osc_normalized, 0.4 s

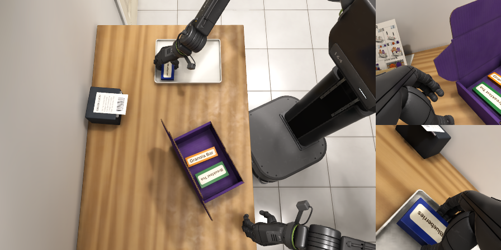R 515 -389 24, 0 1 -100, 91 -42 0, 45, tips 13 11 105, 18 69 105, 3 69 105, -11 69 102, -23 65 92. L 510 221 192, -6 -42 -90, -99 14 0, 32, tips 13 -17 105, 18 -61 105, 3 -62 105, -11 -62 102, -23 -63 92. Base. Camera 666 109 1056, -11 -24 -96, -90 43 0

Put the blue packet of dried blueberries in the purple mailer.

[0.000, 0.003, 0.116, 0.000, 0.000, 0.000, 0.24, 0.000, 0.000, 0.000, 0.000, 0.000, 0.000, 0.000, 0.000, 0.000, 0.000, 0.000, 0.000, 0.000, 0.000, 0.000, 0.000, 0.000, 0.000, 0.000, 0.000, 0.000, 0.22, 0.000, 0.000, 0.000, 0.000, 0.000, 0.000, 0.000, 0.000, 0.000, 0.000, 0.000, 0.000, 0.000, 0.000, 0.000, 0.000, 0.000, 0.000]
